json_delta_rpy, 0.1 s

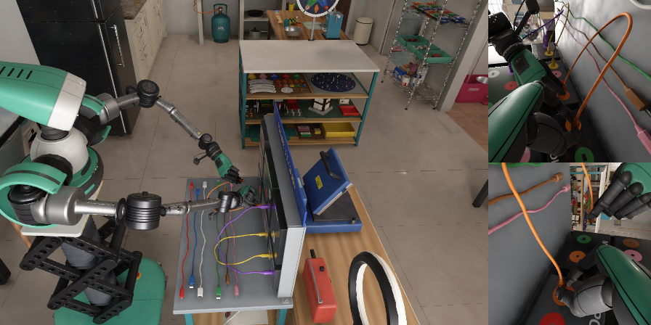R 686 69 849, 76 7 -64, -8 100 0, 0, tips 22 38 123, 16 58 126, 6 45 63, -10 43 56, -22 42 51. L 618 206 866, 77 1 -64, -1 100 -1, 2, tips 15 -34 124, 16 -58 126, 7 -45 63, -10 -43 56, -22 -42 51. Base. Camera 568 -888 1840, 5 78 -62, 100 -5 2

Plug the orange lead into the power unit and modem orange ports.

{"left": {"grip": 0.00}}
